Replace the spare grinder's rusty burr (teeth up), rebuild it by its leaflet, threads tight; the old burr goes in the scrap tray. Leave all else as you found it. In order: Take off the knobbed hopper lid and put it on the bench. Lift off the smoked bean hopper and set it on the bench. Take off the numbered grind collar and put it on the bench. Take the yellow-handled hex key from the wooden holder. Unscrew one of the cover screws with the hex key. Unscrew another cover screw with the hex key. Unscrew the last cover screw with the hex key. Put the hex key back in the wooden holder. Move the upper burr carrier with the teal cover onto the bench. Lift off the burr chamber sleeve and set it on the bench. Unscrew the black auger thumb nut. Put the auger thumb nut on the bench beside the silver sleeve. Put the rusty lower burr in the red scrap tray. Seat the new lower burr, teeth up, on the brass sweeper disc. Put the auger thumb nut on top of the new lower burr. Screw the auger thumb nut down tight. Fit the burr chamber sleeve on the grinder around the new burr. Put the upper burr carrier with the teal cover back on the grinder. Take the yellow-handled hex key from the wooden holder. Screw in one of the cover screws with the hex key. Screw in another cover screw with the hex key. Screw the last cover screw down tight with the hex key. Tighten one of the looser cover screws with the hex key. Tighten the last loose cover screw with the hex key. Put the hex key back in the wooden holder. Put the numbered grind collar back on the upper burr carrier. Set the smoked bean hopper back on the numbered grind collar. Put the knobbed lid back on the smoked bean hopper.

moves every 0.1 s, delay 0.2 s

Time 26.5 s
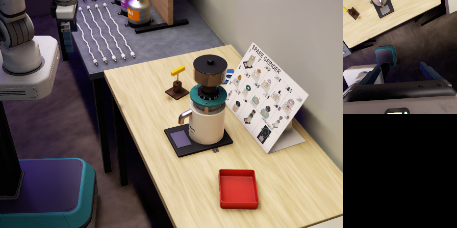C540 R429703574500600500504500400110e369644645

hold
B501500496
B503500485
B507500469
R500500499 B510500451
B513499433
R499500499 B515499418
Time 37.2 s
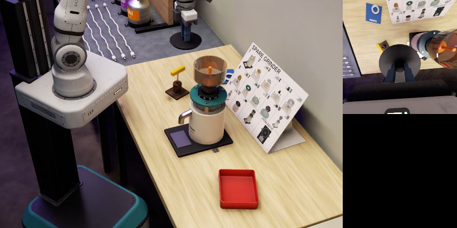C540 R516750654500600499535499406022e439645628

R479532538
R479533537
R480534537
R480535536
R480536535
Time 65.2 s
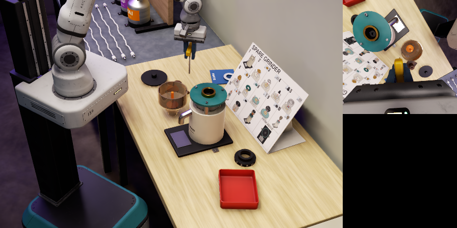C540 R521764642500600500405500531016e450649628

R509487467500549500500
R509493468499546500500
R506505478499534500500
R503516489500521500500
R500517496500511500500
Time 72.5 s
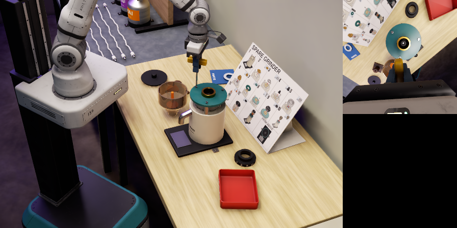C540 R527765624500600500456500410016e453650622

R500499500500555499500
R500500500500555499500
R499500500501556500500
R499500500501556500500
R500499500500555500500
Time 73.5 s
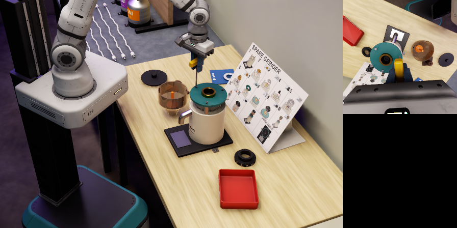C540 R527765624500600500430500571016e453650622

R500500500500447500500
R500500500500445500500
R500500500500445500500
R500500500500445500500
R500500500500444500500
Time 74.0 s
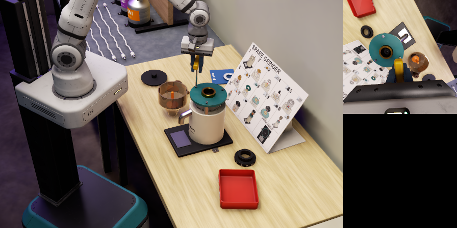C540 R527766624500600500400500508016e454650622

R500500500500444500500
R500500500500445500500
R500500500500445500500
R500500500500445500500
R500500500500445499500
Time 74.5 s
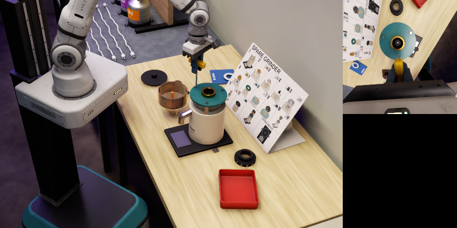C540 R527766624500600500441500419016e454650622

R500500500500444499500
R501500500500444500500
R501500500500445500500
R501500501500445500500
R500500501500445499500
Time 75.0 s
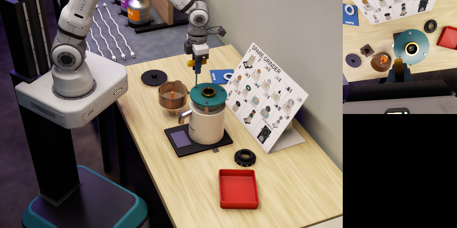C540 R527766624500600500539500408016e454650622

R500500501500445499500
R500500501500444500500
R500501501500444500500
R500501500501445500500
R500501500501445500500
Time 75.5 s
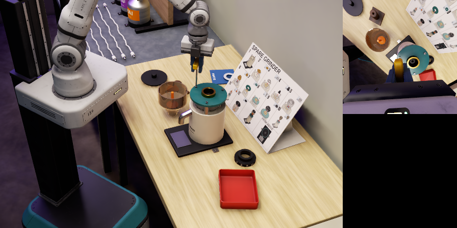C540 R527766624500600499600500495016e454650622

R500501501500445500500
R500501501500445500500
R500501501500444500500
R500501500501448500500
R500501500500467500500
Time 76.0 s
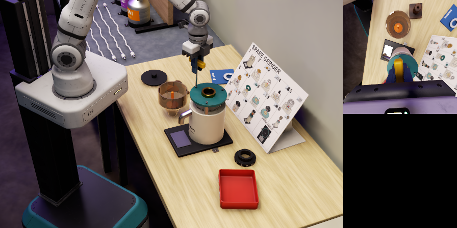C540 R527766624500600499556500583016e454650622

hold
hold
hold
R500497500
R500495500501504500500
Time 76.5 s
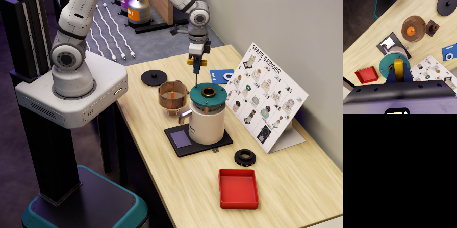C540 R527766624500600500520500598016e454650622

R499495500501523500500
R499498500500543500500
R500499500500553500500
R500500500500555500500
R500500500500555500500
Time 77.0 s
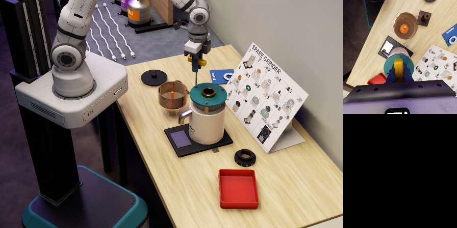C540 R527765624500600500558500581016e453650622

R500500500500555500500
R500499500500556500500
R500499500500556500500
R500500500500555500500
R500500500500555500500
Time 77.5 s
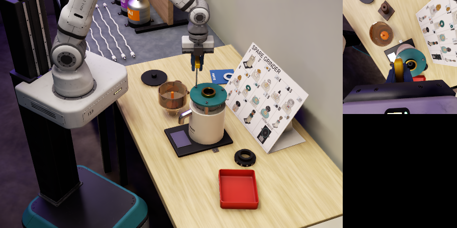C540 R527765624500600500600500492016e453650622

R500500500501555500500
R499499500501555500500
R499500500500555500500
R500500500500556500500
R500500500500556500500
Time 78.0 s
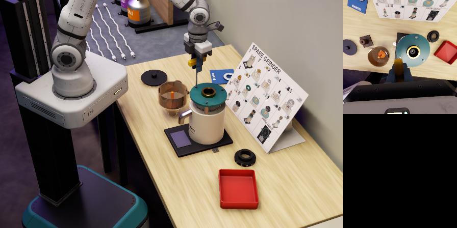C540 R527764624500600500545500411016e453650622

R500500500500555500500
R500500500500555500500
R500499500501555500500
R500499500501555499500
R500500500500556499500
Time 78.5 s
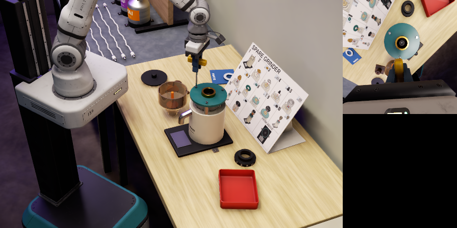C540 R527765624500600500439500421016e453650622

R499500500500556500500
R500500500500555500500
R500500500500555500500
R500500500501555500500
R500499500501555500500
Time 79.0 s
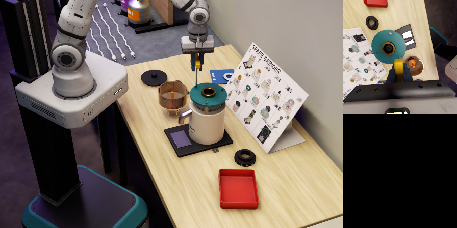C540 R527765624500600500400500501016e453650622

R500500500500552500500
R500503500500533500500
R500505501500508500500
R500504500500479500500
R499501500499457500500
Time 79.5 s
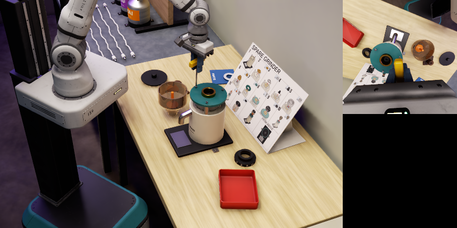C540 R527766624500600500430500571016e454650622

R499500500500447500500
R500500500500445500500
R500500499500445500500
R500500500499445500500
R500500500499445500500
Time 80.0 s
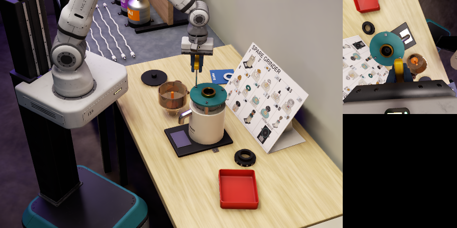C540 R527766624500600500401500488016e454650622

R500500500499444500500
R500500499500444500500
R500501500500445500500
R500501500499445500500
R501501500499444500500
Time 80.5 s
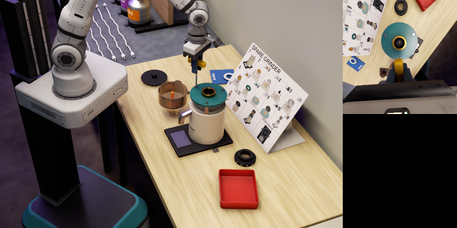C540 R527766624500600501450500413016e454650622

R501501500500444500500
R501501500500445500500
R500501500500445499500
R500501500500445499500
R500501500500445500500
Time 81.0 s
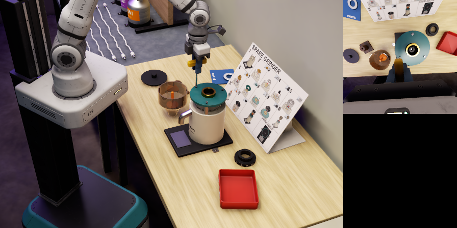C540 R527766624499600500548500412016e454650622

R501501501499444500500
R500501501499444500500
R500501501500445500500
R500501500501445500500
R500501500500445500500
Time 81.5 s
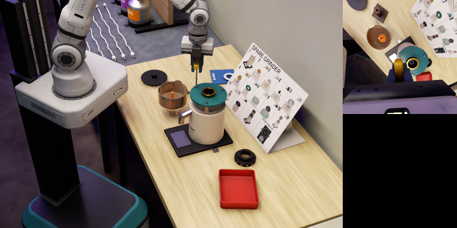C540 R527766624500600499600500505016e454650622

R500501501500444500500
R500501501500444500500
R500501500500445500500
R500501500500449500500
R500501500500467500500
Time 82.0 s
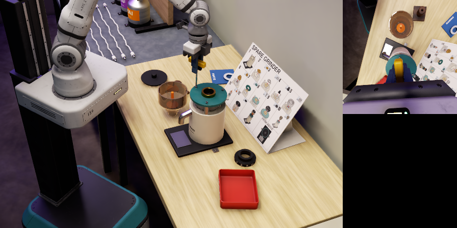C540 R527766624500600500556500583016e454650622

hold
R500501500500498500500
hold
hold
R499498500
R499495500500504500500
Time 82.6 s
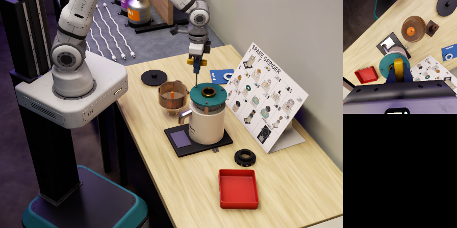C540 R527766624500600500520500598016e454650622

R499494500500523500500
R500497500500544500500
R501500500500554500500
R500500500500555500500
R500500500500555500500
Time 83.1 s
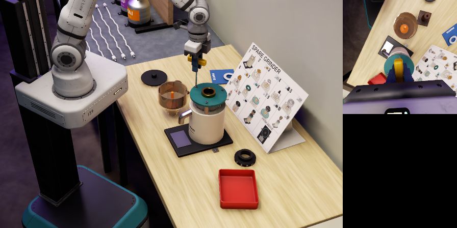C540 R527764624500600500567500574016e453650622

R500500500500555500500
R500500500501555500500
R500499500501555500500
R499499500500555500500
R500500500500555500500
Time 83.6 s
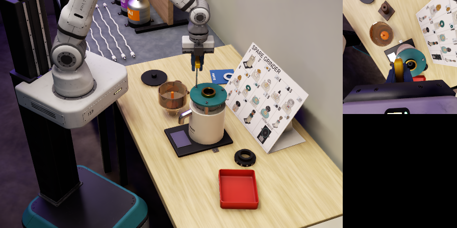C540 R527764624500600500600500492016e453650622

R500500500500556500500
R500500500500556500500
R500500500500555500500
R500500500500555500500
R500499500501555500500
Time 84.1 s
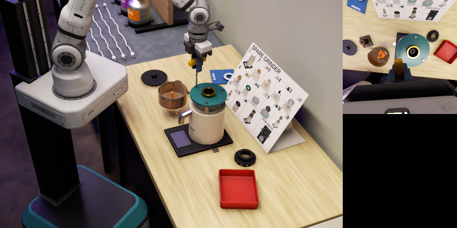C540 R527764624500600500545500411016e453650622

R499499500501555500500
R499500500500556500500
R500500500500556500500
R500500500500555500500
R500500500500555500500
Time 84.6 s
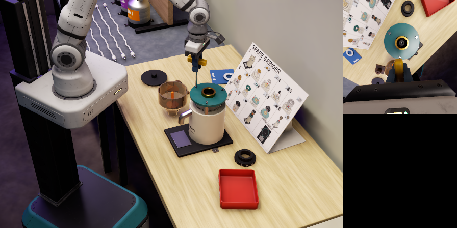C540 R527764624500600500447500415016e453650622

R500500500500555500500
R500499501500555500500
R500499500500556499500
R500500500500556499500
R500500500500555500500
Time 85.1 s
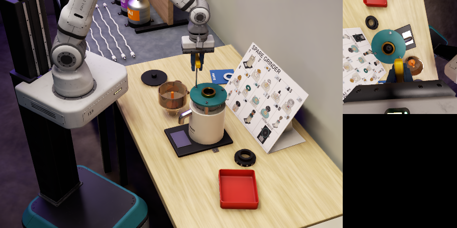C540 R527764624500600500401500511016e453650622

R500500500501551500500
R500503500500533500500
R499505500500509500500
R500504500500479500500
R500502500500456500500
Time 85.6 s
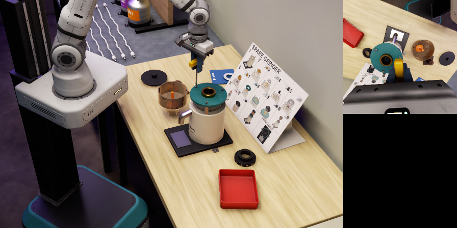C540 R527765624500600500431500572016e453650622

R499500500499447500500
R500500500499445500500
R500500500500445500500
R500500499500445501500
R500500500499445500500
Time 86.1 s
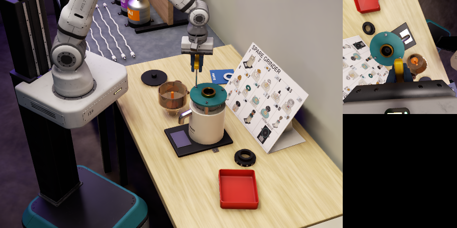C540 R527766624500600500400500498016e453650622

R500500500499444500500
R500500499500444500500
R500500499500445500500
R500501500499445500500
R500501500499444500500
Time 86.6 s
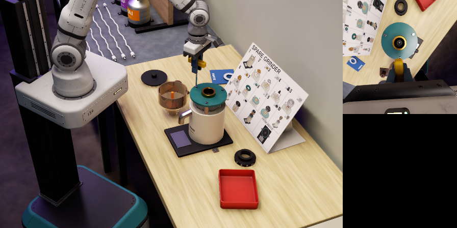C540 R527766624500600501450500413016e454650622

R500501500499444500500
R500501500500445500500
R500501500500445500500
R500501500500445500500
R500501500500445500500
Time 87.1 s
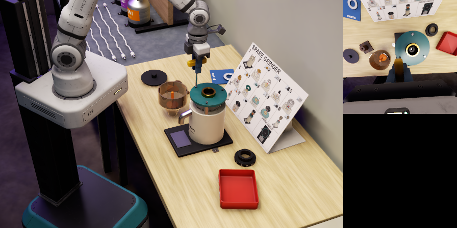C540 R527766624500600500557500417016e454650622

R500501500500445500500
R500501500500444500500
R500501501500444500500
R500501501500445500500
R500501501500445500500
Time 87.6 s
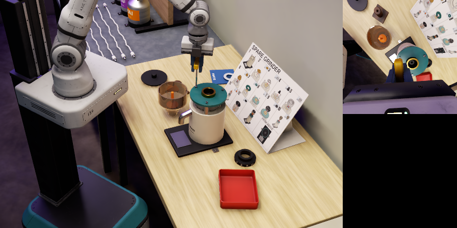C540 R527766624500600500600500506016e454650622

R500501500500444500500
R500501500500444500500
R500501500500445500500
R500501500500449500500
R499501500500467500500
